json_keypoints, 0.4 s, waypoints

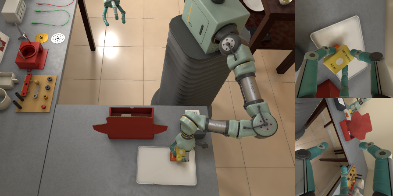R 433 -278 274, 11 87 -47, 87 14 48, 89, tips 0 -53 147, 45 26 147, -45 26 147. L 388 503 94, 17 32 -93, 23 91 35, 46, tips 0 27 144, 30 -14 146, -30 -14 146. Base. Camera 697 699 1236, -21 -42 -88, -92 39 4
{"right": {"points": [419.7, -383.1, 330.9, 386.3, -285.9, 248.6, 480.6, -270.4, 300.2], "thumb": [0.0, -52.6, 146.8], "index": [45.0, 26.3, 146.8], "middle": [-45.0, 26.2, 146.8]}, "left": {"points": [367.3, 465.2, 206.1, 395.3, 533.2, 105.7, 380.2, 472.9, 82.5], "thumb": [0.0, 26.9, 144.1], "index": [30.0, -13.8, 145.7], "middle": [-30.5, -14.2, 145.7]}, "base": [0.0, 0.0, 0.000]}

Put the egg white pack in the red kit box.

{"right": {"points": [419.8, -383.2, 330.9, 386.2, -286.0, 248.4, 481.0, -270.4, 300.3], "thumb": [0.0, -52.3, 146.7], "index": [45.3, 26.5, 146.8], "middle": [-45.3, 26.5, 146.8]}, "left": {"points": [319.4, 380.8, 245.1, 330.7, 432.4, 134.3, 337.8, 382.5, 123.7], "thumb": [0.0, 26.2, 143.6], "index": [19.2, -11.4, 142.8], "middle": [-20.1, -11.5, 142.4]}, "base": [0.0, 0.1, 0.000]}
